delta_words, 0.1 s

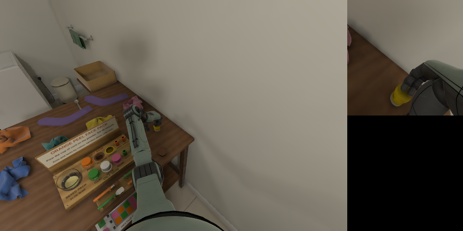R -139 752 682, 2 100 5, 67 -5 74, 54, tips 19 18 149, 30 91 149, 8 92 148, -13 48 80. Base. Head 0 44. Camera 815, 0 69 72, 100 0 0

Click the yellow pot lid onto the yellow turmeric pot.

R left 1 down 16 near 3 tipnear 3 tipleft 1 open 3t500500500i501504501m500504502r500500500 B500500500
